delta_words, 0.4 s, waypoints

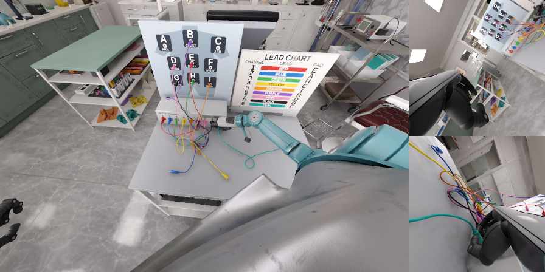R 76 566 501, -27 87 41, -93 -34 11, 1, tips 19 36 105, 19 58 108, 6 45 63. L -488 416 53, -25 83 49, -3 50 -86, 13, tips 18 -27 107, 17 -67 108, 7 -43 74. Base. Head -33 52. Camera 598, 0 79 62, 100 0 0

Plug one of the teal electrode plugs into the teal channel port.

R right 3 up 1 away 1 tipaway 0 close 1t503518491i504482488m500500500 L away 1 tipaway 0 close 1t500500500i500500500m500500500 B500500500 E500500
